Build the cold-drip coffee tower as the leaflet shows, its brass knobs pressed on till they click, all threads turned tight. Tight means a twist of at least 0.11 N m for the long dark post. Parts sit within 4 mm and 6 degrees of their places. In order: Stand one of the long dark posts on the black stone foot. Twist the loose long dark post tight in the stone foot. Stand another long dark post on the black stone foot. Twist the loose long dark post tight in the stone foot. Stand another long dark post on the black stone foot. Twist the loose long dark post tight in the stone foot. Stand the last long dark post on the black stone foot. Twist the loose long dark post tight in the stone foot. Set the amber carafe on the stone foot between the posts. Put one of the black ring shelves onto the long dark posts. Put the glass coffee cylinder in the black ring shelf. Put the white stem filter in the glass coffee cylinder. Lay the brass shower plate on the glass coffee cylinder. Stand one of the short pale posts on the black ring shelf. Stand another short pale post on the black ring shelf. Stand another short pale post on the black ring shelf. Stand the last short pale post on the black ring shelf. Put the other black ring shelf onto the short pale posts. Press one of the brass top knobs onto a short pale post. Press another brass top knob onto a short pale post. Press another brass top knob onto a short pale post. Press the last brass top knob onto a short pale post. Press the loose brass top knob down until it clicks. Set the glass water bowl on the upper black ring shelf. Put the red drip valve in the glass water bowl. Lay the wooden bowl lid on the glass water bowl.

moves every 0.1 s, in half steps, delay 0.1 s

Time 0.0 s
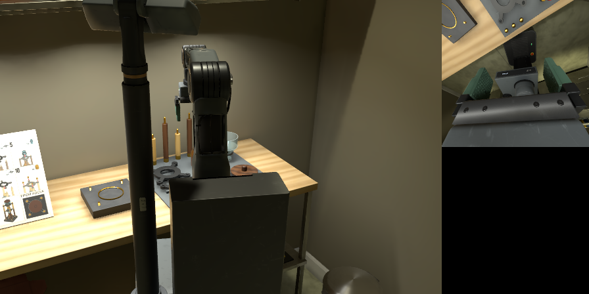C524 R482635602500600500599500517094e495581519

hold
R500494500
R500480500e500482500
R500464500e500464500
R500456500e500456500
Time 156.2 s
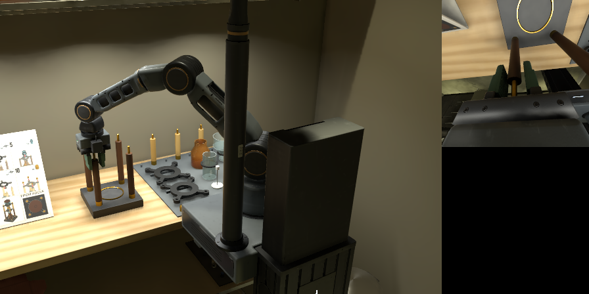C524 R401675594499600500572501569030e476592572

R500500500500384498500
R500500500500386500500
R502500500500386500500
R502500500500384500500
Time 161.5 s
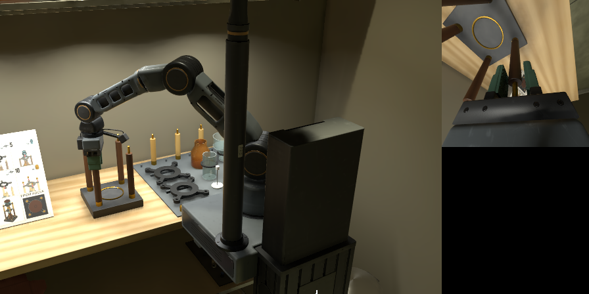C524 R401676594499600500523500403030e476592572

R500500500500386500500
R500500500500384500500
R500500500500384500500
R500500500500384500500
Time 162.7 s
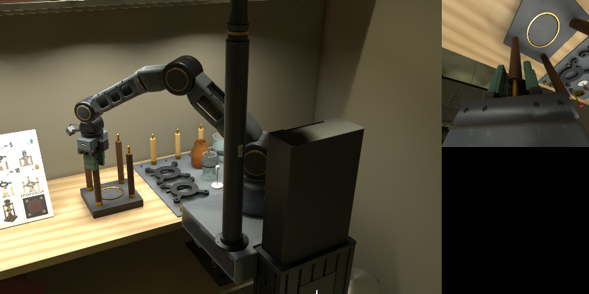C524 R401676594499600500515500599030e476592572

R502498500500384500500
R500498500500384500500
R500500500502384500500
R500502500502386500500
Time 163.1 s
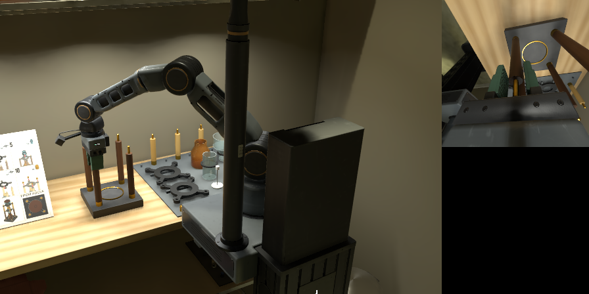C524 R401676594499600500432499574030e476592572

R500500500500386500500
R500500500500384500500
R500500500500384500500
R500500500500386500500
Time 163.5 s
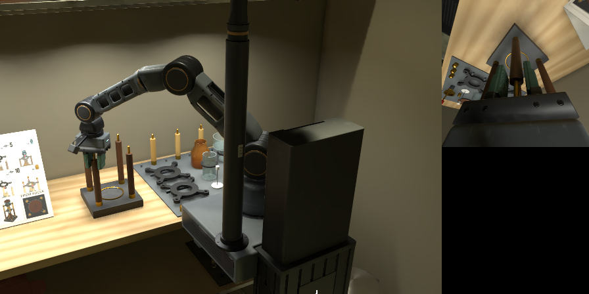C524 R401676594499600500400499505030e476592572

R500500500500386500500
R500500500500384500500
R500498500500392500484
R500498500502434500500
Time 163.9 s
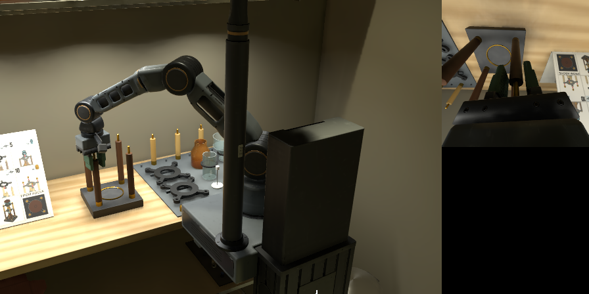C524 R401676594499600500439499421030e476592572

hold
R502500500500498500500
hold
hold
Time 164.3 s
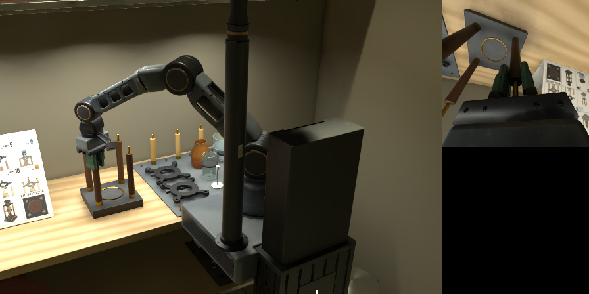C524 R401676594499600500447500415021e476592572

hold
R502500500500500500504
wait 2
R502500500498548500500
R502500500498598500500
R502502500500614500500
R502502500500614500500
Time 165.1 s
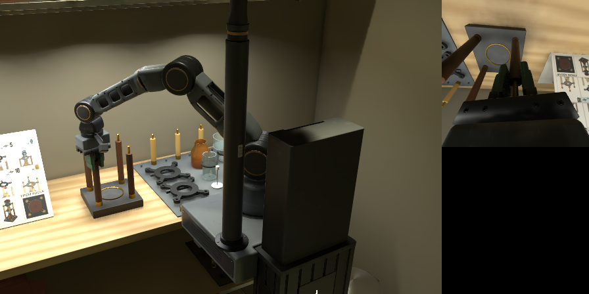C524 R401676594499600500414499448021e476592572

R502502502500614500500
R502502502500616500500
R504500503500616500500
R504500501500614500500
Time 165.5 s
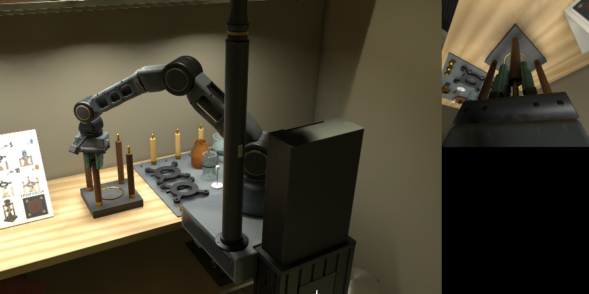C524 R400676594499600500405499532021e476592572

R504500501500614502500
R504500501500616502500
R506500501500616500500
R506500501500616500500
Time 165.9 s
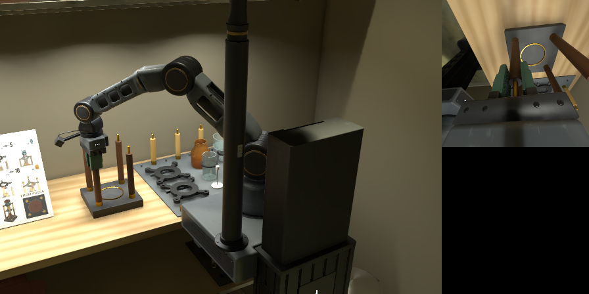C524 R400676594499600500454499589021e476592572

R506500501500616500500
R506500499500614500500
R506500499500614500500
R506500499500616500500
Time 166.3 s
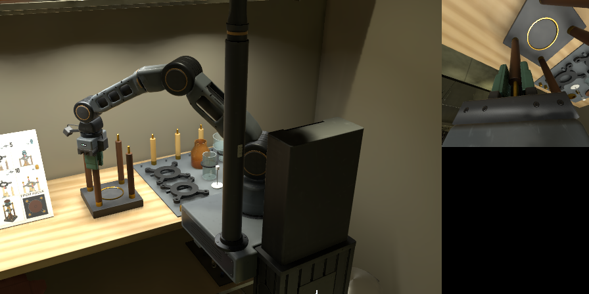C524 R400676594499600500538500592021e476592572

R506500499500616500500
R504500499500614500500
R504500499500614500500
R505502497500616502500
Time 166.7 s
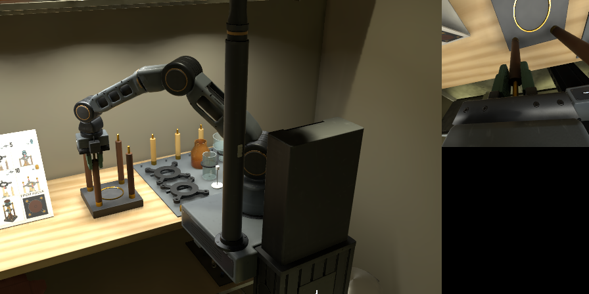C524 R400676594500600500598500520021e475593572

R505502497500616502500
R502500498500610500500
R502500498500582500500
R502500498500554500500
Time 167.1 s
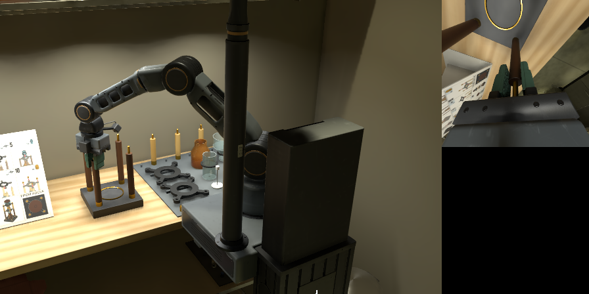C524 R401676594499600500581501442021e476592572

R502500498500544500500
R502500498500540500500
R502500498500524500500
hold
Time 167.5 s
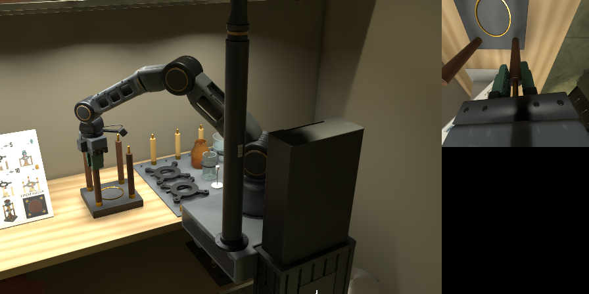C524 R401676594499600500560501420021e476592572

R502500498500504500500
hold
hold
R500500500500500500500
hold
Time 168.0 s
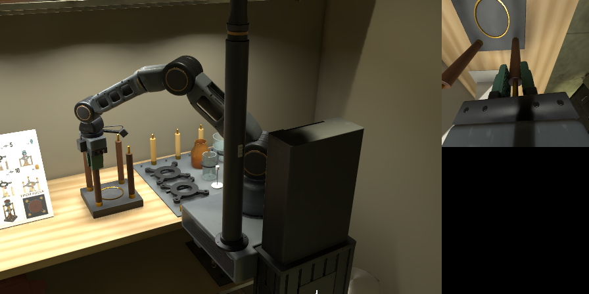C524 R401676594499600500559501419021e476592572

hold
hold
R502500500500500500523
hold
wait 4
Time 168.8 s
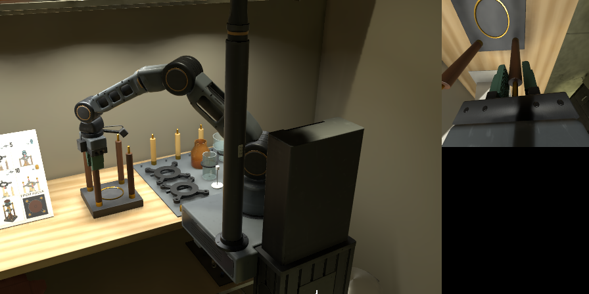C524 R401676594500600500559500419035e476592572

hold
hold
R500498500
R500476498500502500500
R500452498
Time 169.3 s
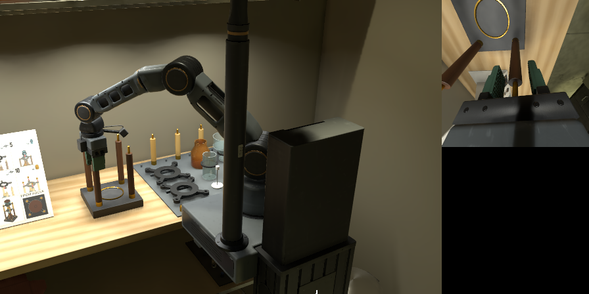C524 R401675594500600500559500419044e476592572

R505444505500498500500
R512450514500496500500
R533462536500490500500
R555470558500480500526
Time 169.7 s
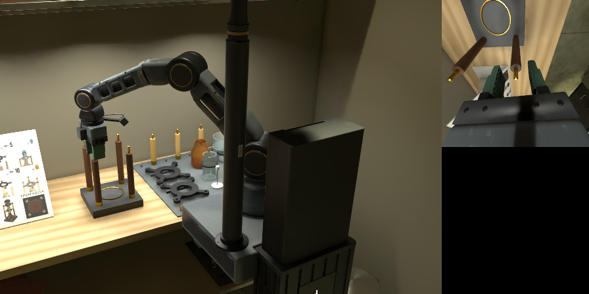C524 R403664596499600500561501421044e481587572

R571470574500474500500
R580468584500470500500
R583474588500470500500
R585484591500470498500
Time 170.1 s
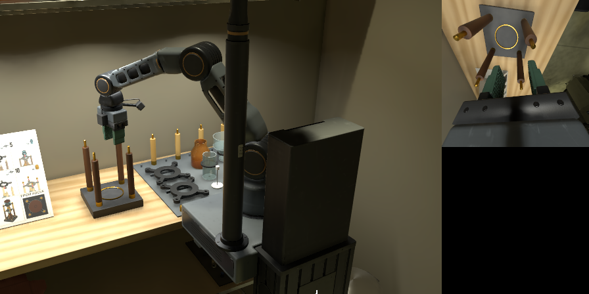C524 R419657614499600500576501435047e492581577

R585498591500468498500
R585512591500468500500
R585528591500468500500
R581540588500468498500
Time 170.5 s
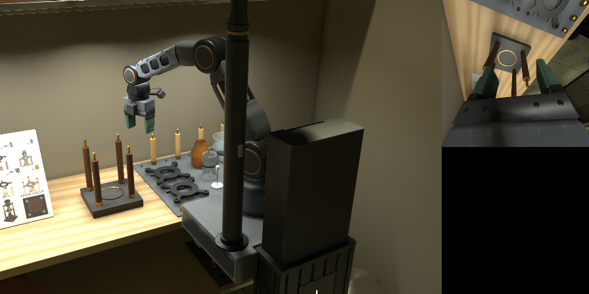C524 R438658634498600500589501455070e500579584

R578548584500470498500
R576550583500470500500
R578554584500470500500
R578554584502470500500
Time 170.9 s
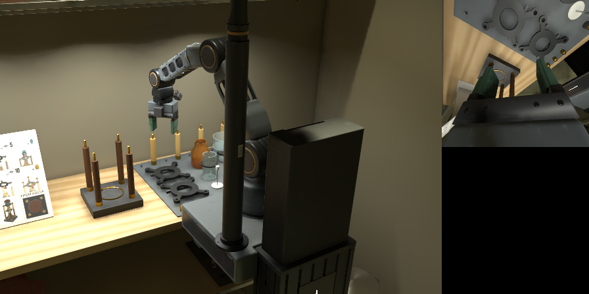C524 R455668653499600499597501477070e503584595

R576554583502470498500
R576556583502470498500
R574556583502470500500
R572554579500470500500
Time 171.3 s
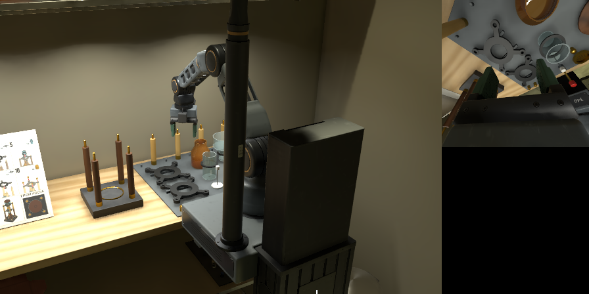C524 R472681672499600500600501500070e507592607

R558542564500476500500
R541530545502484500500
R520516524502492498500
hold
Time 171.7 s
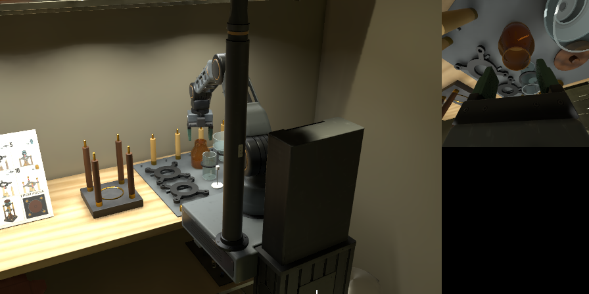C524 R484689685499600500599501516070e510599615

R498500500500498500500
hold
R500500500
R500502500
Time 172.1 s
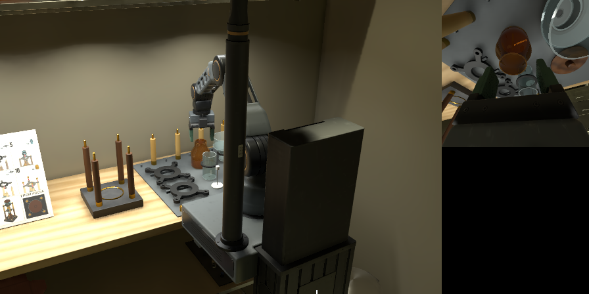C524 R484689685499600500599501517070e510599615

R497512504
R494526509
R494530509502500500500
R497526504502500500473
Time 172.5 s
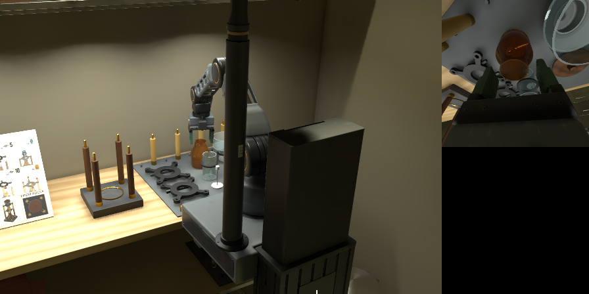C524 R483694687499600501599501517070e509602617

R500516500
R500506500
hold
hold
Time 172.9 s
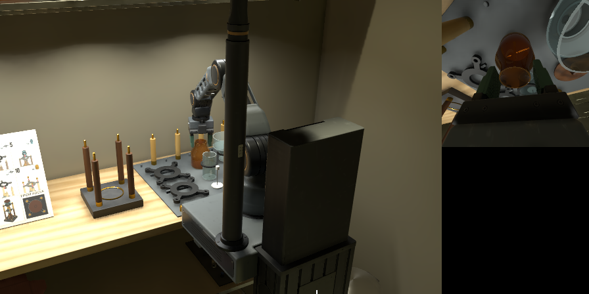C524 R483696687499600501599501517051e508603618

hold
hold
hold
R500474500
R500446500
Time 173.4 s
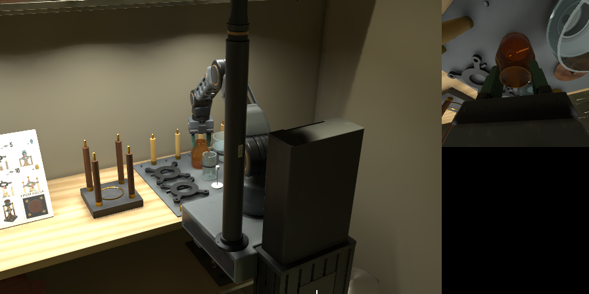C524 R483694687499600501599501517049e509602617

R500436500
R495442495500498500500
R479442482500494500500
R461438463500490500500
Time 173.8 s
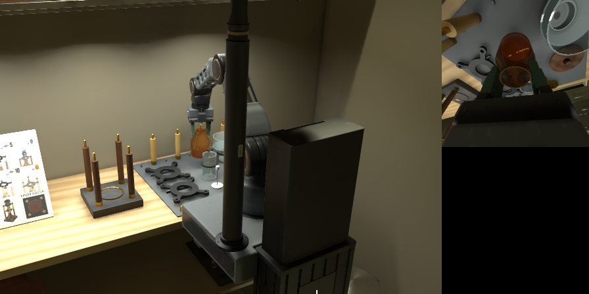C524 R481681685499600501598501519049e509596612

R444434446500486500500
R430432434500486500500
R424434429500486500500
R423438427498486500500
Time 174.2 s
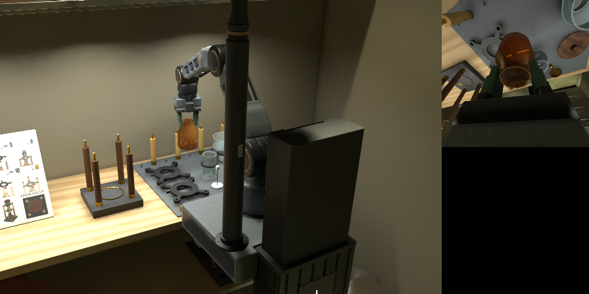C524 R466666671499600501596500529049e506587601

R422440429498486500500
R420440428500484500500
R421438426500486500500
R423438427500486500500
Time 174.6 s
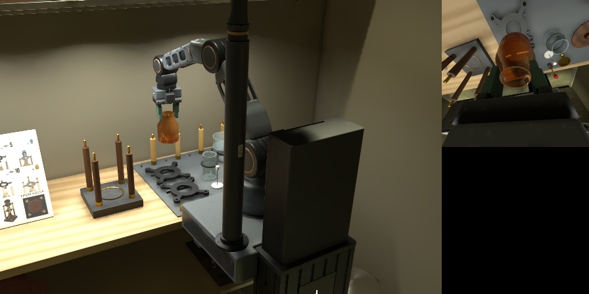C524 R449653654500600501592500540049e502582591

R422438429500486500500
R422438429500486500500
R420440428500486500500
R420440428498484502500
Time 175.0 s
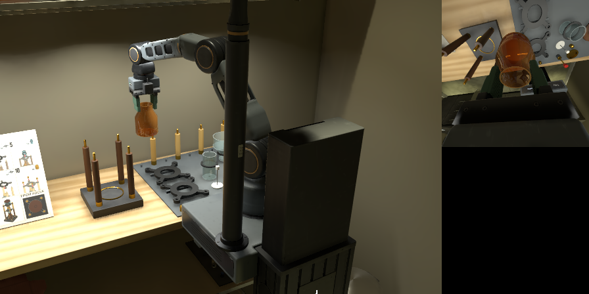C524 R432639637500600501587500550049e497580583

R421444426498484502500
R421452426500484500500
R426476431500482500500
R437508441500482500500
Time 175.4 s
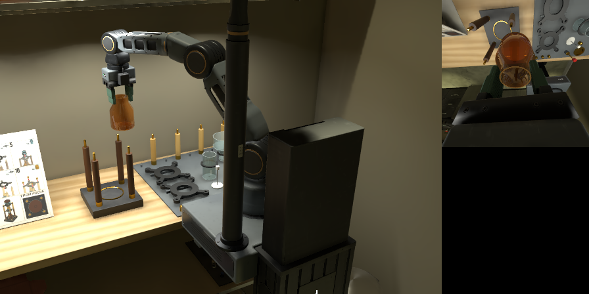C524 R415629621500600501579500561049e489584579

R452548458500482500500
R466580470500482500500
R482604485500482502500
R495616495500484502500
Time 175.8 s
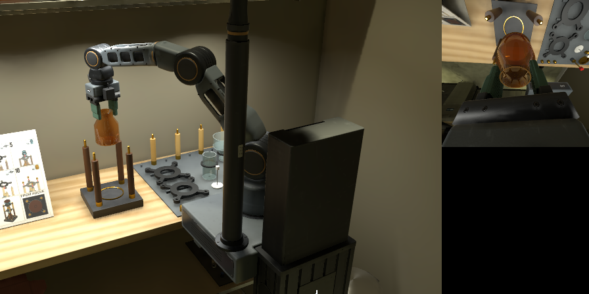C524 R407642614500600501571500570049e484587578

R502622498500486500500
R502622500500486500500
R500618500500486500500
R502610500500486500500
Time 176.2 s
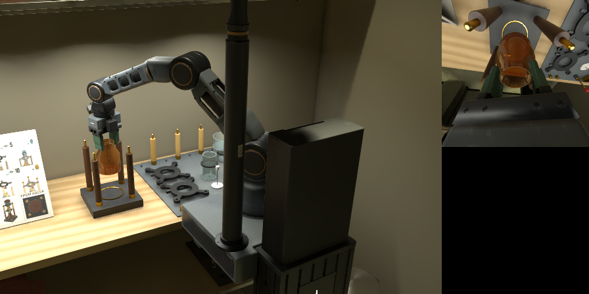C524 R407670613499600501563500578049e480591579

R502586500500490500500
R502558500500494500500
R502528500
hold
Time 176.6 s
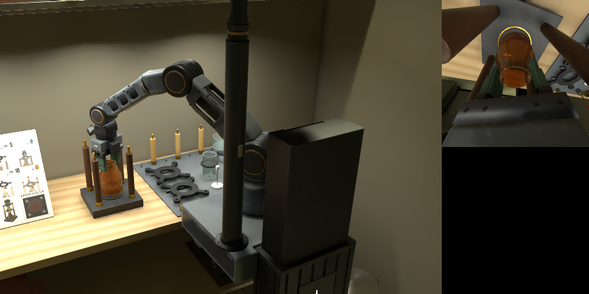C524 R407687614499600501558500582049e475597582

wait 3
R498500500
R496502501
R496506501
R498508502
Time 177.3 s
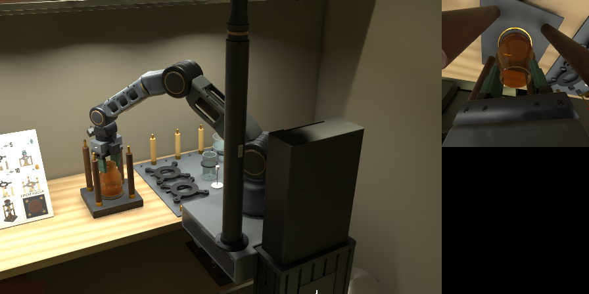C524 R406687614499600501558500582049e474598582

R500508500
R502510500
R502510500
R500510500
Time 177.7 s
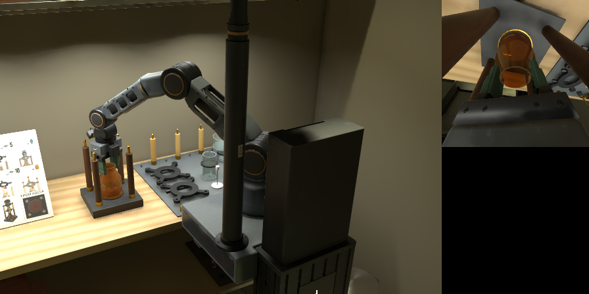C524 R406690614499600501558500582049e474599582

hold
R500500500
hold
hold
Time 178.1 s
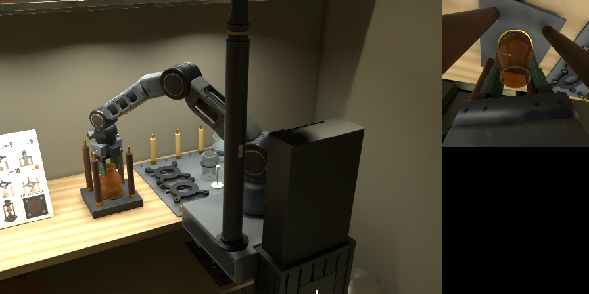C524 R406690614499600501558500582049e474599582

R500500500
hold
hold
R500500500500500500515
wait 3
